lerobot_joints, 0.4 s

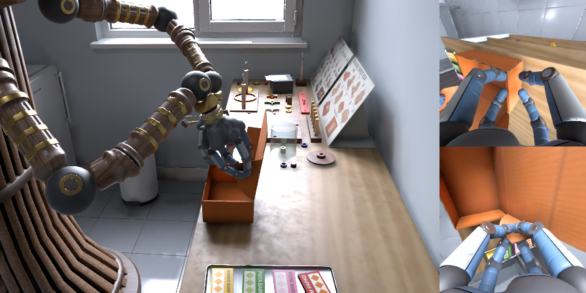R joints 39 46 -77 110 27 -98 97, 728 -110 183, 44 -1 -90, 62 -72 32, 2, tips 0 -11 177, 11 -2 177, 0 11 178, -11 1 179. L joints 56 78 -118 107 85 -36 7, 624 129 82, 13 -53 -83, -72 53 -45, 43, tips 0 32 179, 32 0 179, 0 -31 179, -31 0 179. Torso joints 383. Base. Camera 798 -1160 799, -11 88 -45, 99 11 -3
{"right_j1.pos": 39.1, "right_j2.pos": 46.3, "right_j3.pos": -76.7, "right_j4.pos": 110.4, "right_j5.pos": 27.4, "right_j6.pos": -98.3, "right_j7.pos": 97.1, "right_grip.pos": 1, "right_thumb_x.pos": 0.0, "right_thumb_y.pos": -11.0, "right_thumb_z.pos": 177.4, "right_index_x.pos": 11.1, "right_index_y.pos": -1.6, "right_index_z.pos": 177.4, "right_middle_x.pos": 0.3, "right_middle_y.pos": 10.7, "right_middle_z.pos": 177.7, "right_ring_x.pos": -10.7, "right_ring_y.pos": 1.3, "right_ring_z.pos": 178.6, "left_j1.pos": 55.9, "left_j2.pos": 78.5, "left_j3.pos": -118.3, "left_j4.pos": 107.3, "left_j5.pos": 85.1, "left_j6.pos": -36.2, "left_j7.pos": 6.9, "left_grip.pos": 22, "left_thumb_x.pos": 0.0, "left_thumb_y.pos": 31.6, "left_thumb_z.pos": 178.8, "left_index_x.pos": 31.6, "left_index_y.pos": -0.1, "left_index_z.pos": 178.6, "left_middle_x.pos": 0.0, "left_middle_y.pos": -31.3, "left_middle_z.pos": 178.8, "left_ring_x.pos": -31.2, "left_ring_y.pos": 0.0, "left_ring_z.pos": 178.6, "t1.pos": 383.1, "forward.pos": 0.0, "left.pos": 0.0, "turn_left.pos": 0.0}

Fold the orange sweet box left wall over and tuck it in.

{"right_j1.pos": 29.9, "right_j2.pos": 48.4, "right_j3.pos": -72.8, "right_j4.pos": 104.3, "right_j5.pos": 25.0, "right_j6.pos": -106.8, "right_j7.pos": 109.3, "right_grip.pos": 0, "right_thumb_x.pos": -1.0, "right_thumb_y.pos": 8.0, "right_thumb_z.pos": 164.4, "right_index_x.pos": -17.0, "right_index_y.pos": 6.4, "right_index_z.pos": 157.5, "right_middle_x.pos": -1.3, "right_middle_y.pos": -19.2, "right_middle_z.pos": 155.8, "right_ring_x.pos": 22.3, "right_ring_y.pos": -5.7, "right_ring_z.pos": 154.6, "left_j1.pos": 55.6, "left_j2.pos": 78.6, "left_j3.pos": -118.7, "left_j4.pos": 107.5, "left_j5.pos": 84.0, "left_j6.pos": -36.2, "left_j7.pos": 7.8, "left_grip.pos": 22, "left_thumb_x.pos": 0.0, "left_thumb_y.pos": 31.5, "left_thumb_z.pos": 179.1, "left_index_x.pos": 34.7, "left_index_y.pos": 8.9, "left_index_z.pos": 180.5, "left_middle_x.pos": -0.1, "left_middle_y.pos": -31.0, "left_middle_z.pos": 178.8, "left_ring_x.pos": -31.5, "left_ring_y.pos": 0.0, "left_ring_z.pos": 178.2, "t1.pos": 382.0, "forward.pos": -0.1, "left.pos": -0.1, "turn_left.pos": 0.0}
